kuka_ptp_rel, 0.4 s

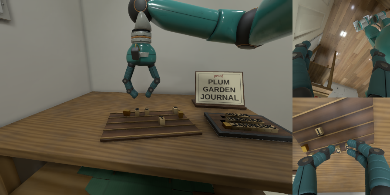R joints 61 78 -30 109 88 -101 5, 455 -339 103, 0 1 -100, 79 61 1, 26, tips 0 -22 145, 12 21 147, -12 21 146. L joints -42 95 105 140 -47 109 -64, 193 339 275, 1 0 -100, -50 -87 -1, 126, tips 0 75 145, 12 -74 147, -12 -74 147. Torso joints 435. Base. Head -46 16. Camera 168 -67 199, 67 -69 -27, -72 -70 0

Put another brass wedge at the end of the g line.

R: PTP_REL {A1 4.05, A2 -5.40, A3 -2.74, A4 -7.25, A5 -3.90, A6 -1.27, A7 10.78}
R: GRIP(26.2)
L: PTP_REL {A1 0.01, A2 -0.05, A3 0.02, A4 0.01, A5 0.02, A6 0.02, A7 -0.02}
